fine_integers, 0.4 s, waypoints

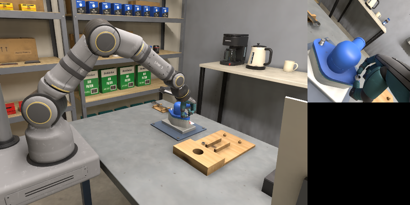R 595 -72 890, 0 0 -100, 100 2 0, 9, tips 13 25 90, 17 54 92, 5 38 63. Base. Camera -43 -661 1266, 57 75 -34, 80 -60 2
59482,-7196,89045,-22033,-22380,-1,907,1267,2450,8963,1723,5437,9220,542,3797,6289,0,0,0

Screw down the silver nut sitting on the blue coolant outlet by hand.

59497,-7210,89068,-22040,-22382,-5,54,651,3067,8919,2315,4664,9079,541,3755,6245,1,1,0
